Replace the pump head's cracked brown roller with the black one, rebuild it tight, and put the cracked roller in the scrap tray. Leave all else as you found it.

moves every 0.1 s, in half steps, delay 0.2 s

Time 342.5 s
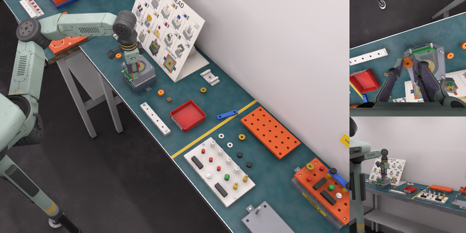C556 R453756476500600500467500594023e365715488

R500504500500500500500
hold
R500498500500492500500
R500500500500454500500
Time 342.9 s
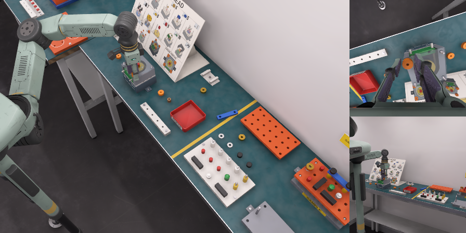C556 R453757476499600500467500594033e366715488

R500500500500414500500
R500498500500398500500
R502498500500394500500
R500500500500392500500
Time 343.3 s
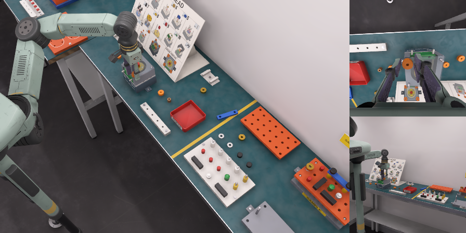C556 R453757476499600500438500578033e365712487

R500500500500392500500
R500500500500392500500e497488496
R500498500500394500500e498500500
R500500500500390500500e500506502
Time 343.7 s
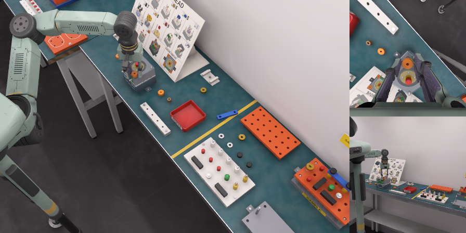C556 R453757476500600500400500507033e364705485

R500500500502394500500e500502500
R500500500500396500500e500506502
R500498500500392500500
R500498500500392500500e500502502
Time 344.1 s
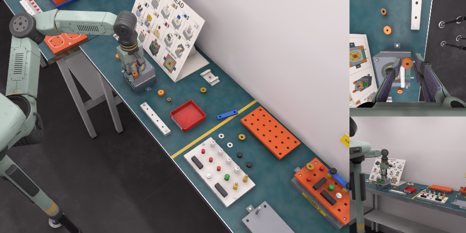C556 R453756476500600500426500433033e364706485

R500498500500394500500
R500502500500394500500e500500500
R500500500500394500500e500502500
R500500500500394500500e500506502
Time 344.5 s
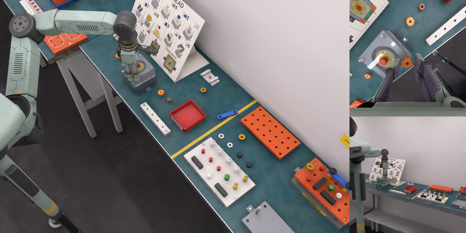C556 R453756476500600500500500400033e364705485

R500500502500392500500e500504502
R500500500500392500500e502504502
R500498500500394502500e502500500
R500498500500394500500e499490496
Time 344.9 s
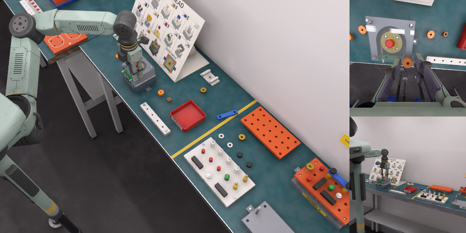C556 R453756476500600500573500432033e364706485

R500500500500394500500e500500500
R500500500500392500500e500500500
R500500500500392500500e502506502
R500498500500394500500
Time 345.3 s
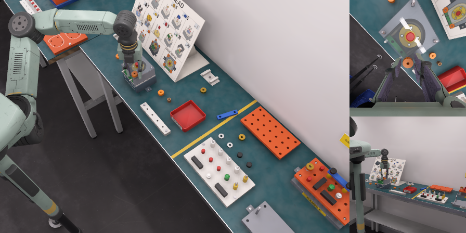C556 R453756476500600500600500506033e364705485

R500500500500400500500e498476490
R500500500500438500500
R500500500500478500500
R500500500
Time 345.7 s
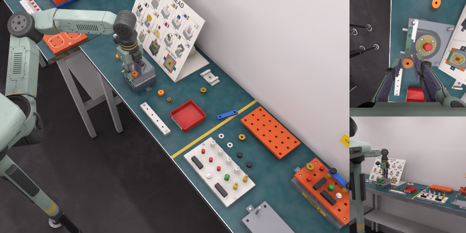C556 R453756476500600500566500575033e363703484

hold
R500500500500500500482
hold
hold
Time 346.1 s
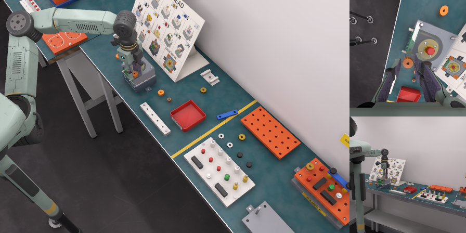C556 R453756476500600500558500582033e363702483

hold
hold
hold
hold
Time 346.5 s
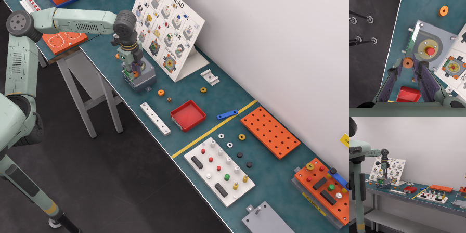C556 R453756476500600500558500582024e363702483

hold
R500500500500508500500
R500500500500546500500
R500500500500586500500
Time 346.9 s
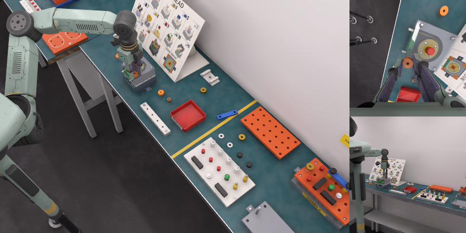C556 R453756476500600500558500581023e363702483

R500500500500604500500
R500500500500608500500e508540515
R500500498500606500500
R500500498500606500500
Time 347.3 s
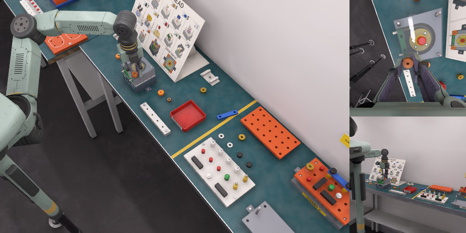C556 R453756476500600500595500530023e364707486

R500500498500606500500
R500500498498610500500e502506502
R500500498498610500500
R500500498500608500500e498492498
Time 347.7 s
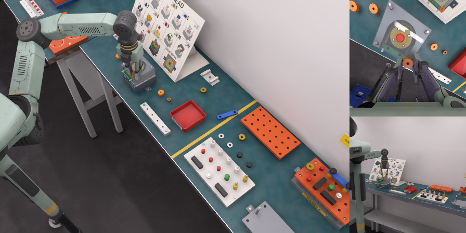C556 R453756476500600500587500452023e366715488

R500500498500606500500
R498500498500610500500e502506502
R498500498500608500500e498496498
R498500498500606500500
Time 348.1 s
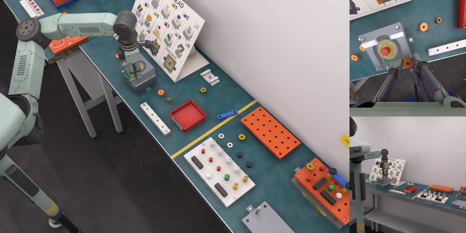C556 R453756476500600500523500403023e366714488

R498500498500608500500e499488496
R498500498500608502500
R498500498500608502500e502506502
R498500498500608500500e500494498
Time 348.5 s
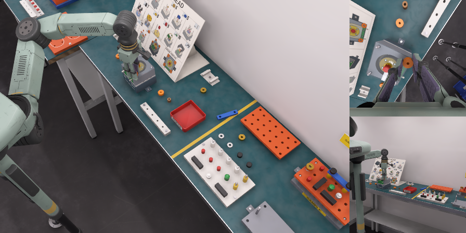C556 R453756476500600500445500416023e365714488

R498500498500608500500
R498500500500606502500e500500500
R498500500500608502500e498494498
R498500500500606500500e500500500
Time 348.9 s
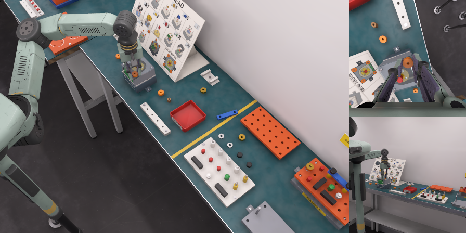C556 R453756476500600500401500484023e365715488

R498500500500608500500e500494498
R498500500500608502500
R498500500500608500500e500500500
R498500500500602500500e500494498
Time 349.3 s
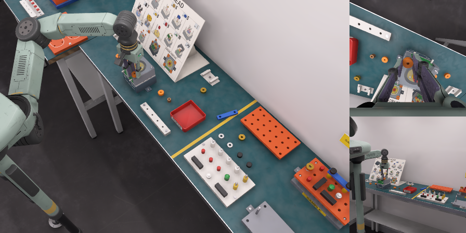C556 R453756476500600500420500560023e365714488

R498500500500564500500
hold
hold
hold
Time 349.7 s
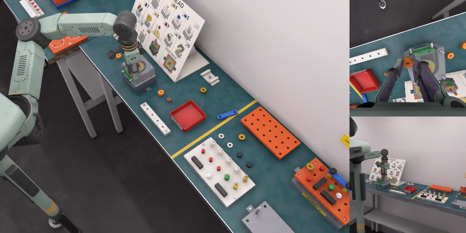C556 R453756476500600500467500594023e365714488

R498500500500500502510
R498500500500500502509
R498500500500498500500
R500500500
hold
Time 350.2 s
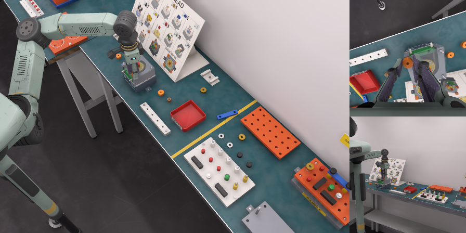C556 R453756476500600500468500595028e366714488

hold
R500500500500476500500
R500500500500432500500
R500500500500404500500
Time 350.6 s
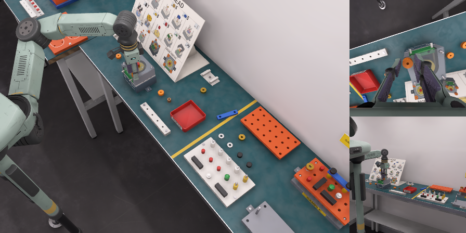C556 R453756476500600500465500594032e365714488

R500500500500394500500
R500500500500394500500e493458485
R500498500500394500500e497480492
R500498500500392500500e500494498
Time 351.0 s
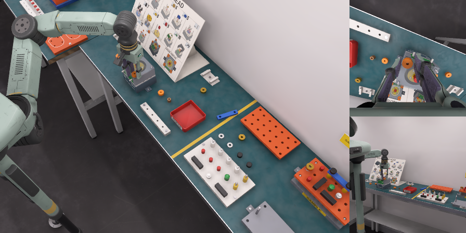C556 R453756476500600500412500547032e364709486

R500500500500392500500e500496498
R500500500500394500500e500500500
R500500500500394500500e500504502
R500500500500392500500e500504502
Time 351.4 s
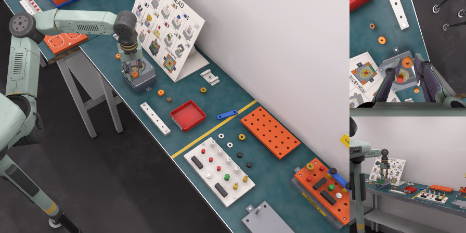C556 R453756476500600500405500468032e364705485

R500500500500392500500
R500500500500392500500e500500500
R500500500500392500500e500502500
R500502500500394500500e500508502
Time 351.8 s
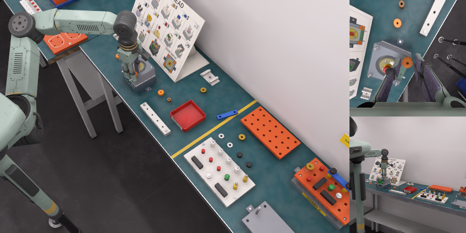C556 R453756476500600500459500409032e364705485

R500500500500392500500
R500500500500392500500e500498500
R500498500500394500500e502502502
R500500500500394500500e503508504
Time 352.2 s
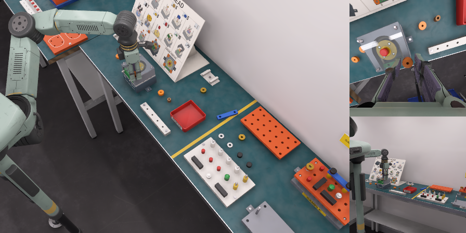C556 R453756476500600500539500408032e363705484

R500500500500394500500e502500500
R500500500500394500500e502496498
R500500500500392502500e502500500
R500500500500394500500e502502502
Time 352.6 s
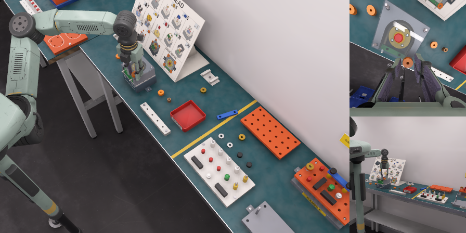C556 R453756476500600500594500466032e363705485

R500500500500390500500e500504502
R500500500500394500500
R500500500500392500500e500496498
R500500500500416500500e502504502
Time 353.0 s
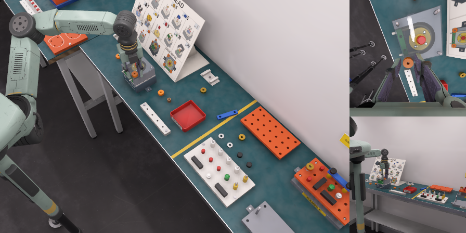C556 R453756476500600500589500545032e364706485

R500502500500460500500
hold
hold
R500500500500500500482
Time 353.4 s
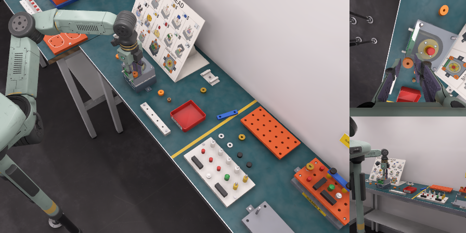C556 R453756476500600500558500582033e363705485

hold
hold
hold
hold
hold
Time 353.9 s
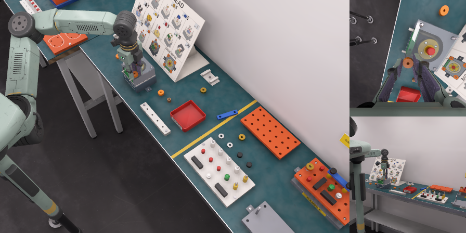C556 R453756476500600500558500582024e363705485

hold
hold
R500500500500508500500
R500500500500546500500
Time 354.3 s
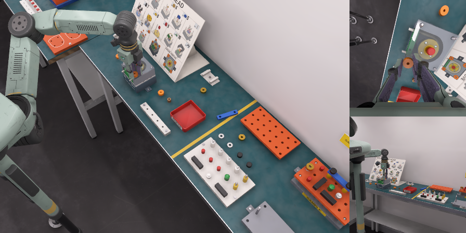C556 R453756476500600500558500582023e363705485

R500500500500586500500e508534513
R500500500500606500500
R500500500500608500500
R500500500500606500500
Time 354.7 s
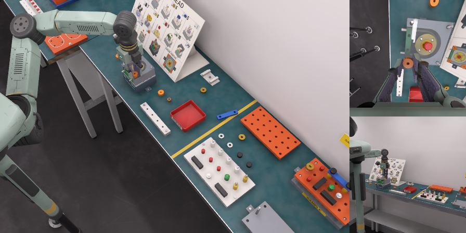C556 R453756476500600500582500558023e364708486

R500500500500606500500e505516505
R500500500500606500500e504504501
R500500498500608500500e504504501
R500500498500606500500e500492498
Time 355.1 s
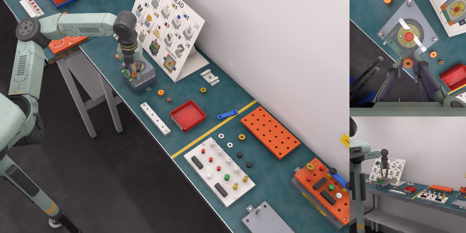C556 R453756476500600500598500480023e365714488

R500500498500608500500
R500500498500608500500e502500500
R500500498500610500500e500496498
R500500498500606500500e502500500
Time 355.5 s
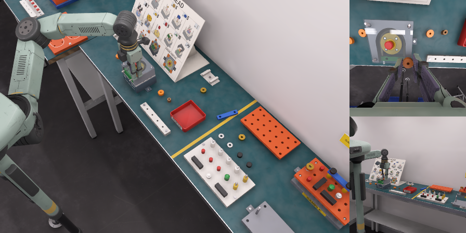C556 R453756476500600500552500415023e365714488

R500500498500608500500e500494498
R498500498500608500500
R498500498500608500500e500500500
R498500498500606500500e500494498
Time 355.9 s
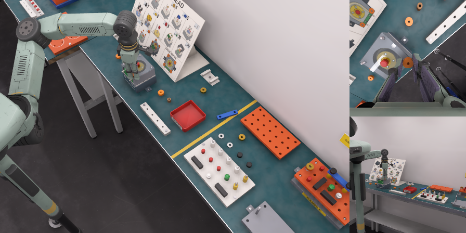C556 R453756476500600500473500404023e365714488

R498500498500606500500
R498500498500608500500e500500500
R498500498500608500500e498494498
R498500498500608500500e498494498
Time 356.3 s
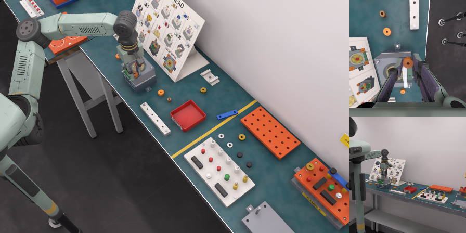C556 R453756476500600500411500454023e366715488

R498500500500608500500e498496498
R498500500500608500500
R498500500500604500500e498500500
R498500500500604500500e496494499
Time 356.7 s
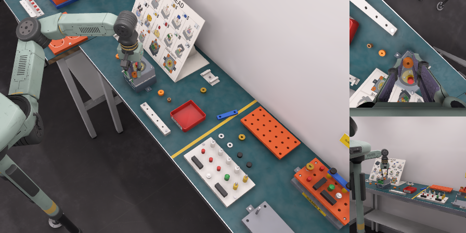C556 R453756476500600500406500535023e366714488

R498500500500600500500
R498500500500562500500
R498500500500522500500
hold
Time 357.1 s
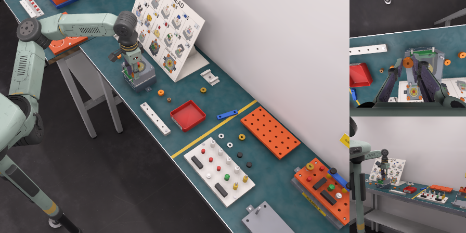C556 R453756476500600500458500591023e366715488

hold
R498500500500500500510
R498500500500500500509
R498500500500498500500
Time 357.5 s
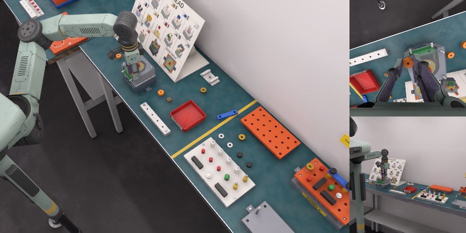C556 R453756476500600500468500595023e366716489

hold
R502500500500474500500
R502498500500432500500
R500498502500402500500
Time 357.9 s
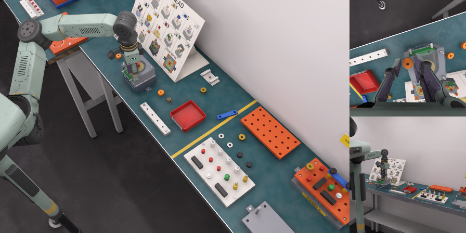C556 R453756476500600500465500594032e366716489

R498500500500392500500
R500500500500394500500
R500500500500394500500
R500500500500392500500
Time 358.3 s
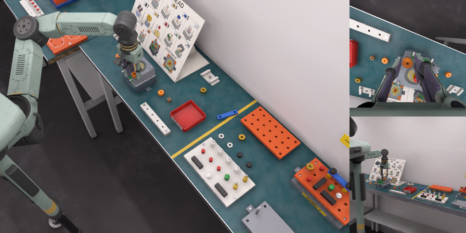C556 R453756476500600500412500547032e365711487

R500500500500394500500e497490496
R500500500500392500500
R500500500500392500500e498504502
R500498500500394500500e498504502
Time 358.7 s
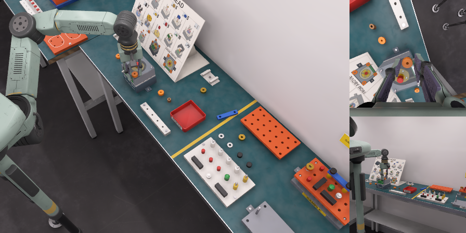C556 R453756476500600500405500468032e364705485

R502502500500394500500e501510504
R500500500502392500500
R500500500500392500500e498500500
R500498500500392500500e500500500
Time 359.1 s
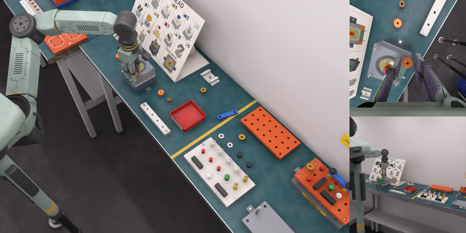C556 R453756476500600500459500409032e364706485

R500502500500392500500e500506502
R500500500500394500500e500502500
R500500500500392500500e500498500
R500500500500394500500e500500500
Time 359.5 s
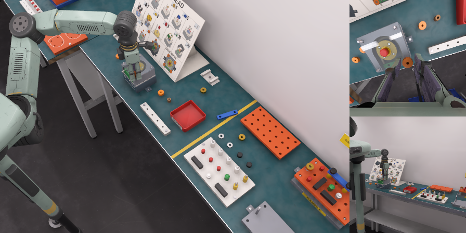C556 R453756476500600500539500408032e364705485

R500500500500394500500e500502500
R500500500500392500500e500504502
R500500500500394500500e500492498
R500500500500392500500e502500500
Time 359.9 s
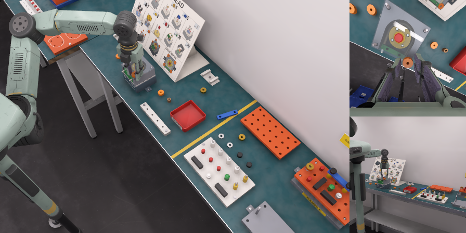C556 R453756476500600500594500466032e364706485

R500500500500394500500e502500500
R500500500500394500500e502506502
R500500500500392500500
R500500500500418500500e499486494
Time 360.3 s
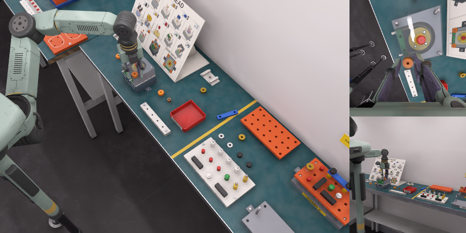C556 R453756476500600500589500545032e363705485

R500498500500462500500
R500500500
hold
R498500500500500500500
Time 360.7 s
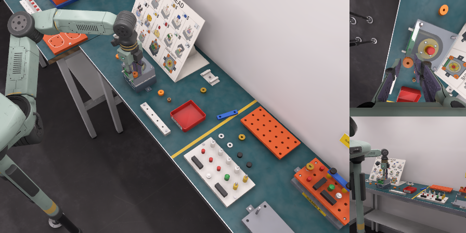C556 R453756476500600500558500581032e363704484

hold
R500500500
R502500500500500500482
hold
R500500500
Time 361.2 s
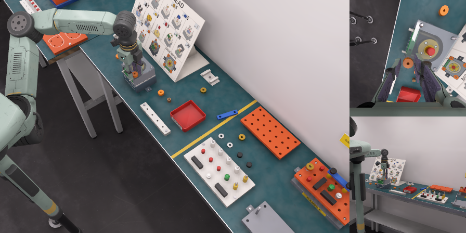C556 R453756476500600500558500581032e363704484

hold
hold
hold
hold
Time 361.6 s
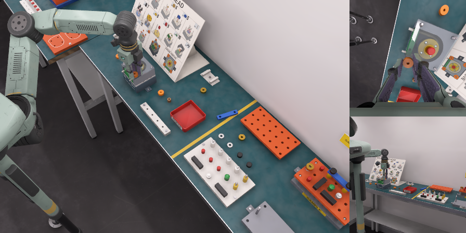C556 R453756476500600500558500581024e363704484

hold
R500500500500524500500
R500500500500568500500
R500500500500598500500
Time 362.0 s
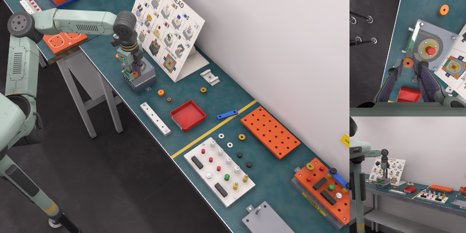C556 R453756476500600500558500581023e363704484

R500500500500608500500
R500500500500606500500
R500500500500606500500e510538513
R500500500500608500500e507524507
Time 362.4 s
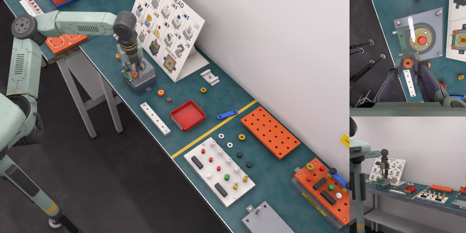C556 R453756476500600500595500530023e364709486

R500500500500608500500e502500500
R500500500500608500500
R500500500500608500500e500500500
R500500498500608500500e500494498
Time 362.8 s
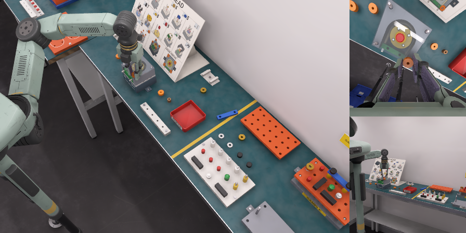C556 R453756476500600500587500451023e365714488

R500500498500606500500e500498500
R500500498500608500500e502498500
R500500498500606500500
R500500498500606500500e498496498
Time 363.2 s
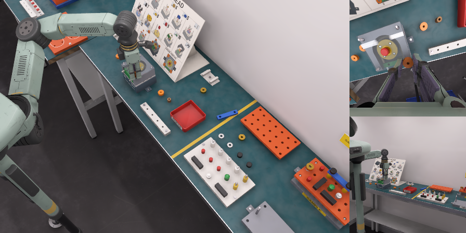C556 R453756476500600500523500403023e365714488

R500500498500608500500e498494498
R500500498500608500500
R500500498500606500500e500500500
R498500498500606500500e498496498
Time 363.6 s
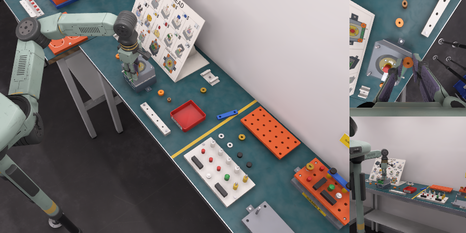C556 R453756476500600500445500417023e366714488

R498500498500608500500e500494498
R498500498500610500500e498494498
R498500498500608500500
R498500498500608500500e500500500
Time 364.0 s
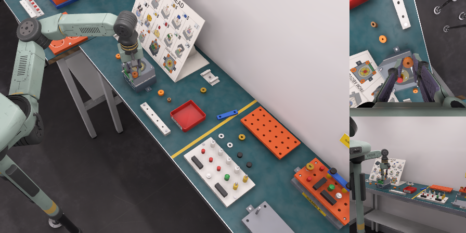C556 R453756476500600500401500483023e366714488

R498500498500608500500e500500500
R498500498500606500500e498502500
R498500500500608500500e498496498
R498500500500584500500
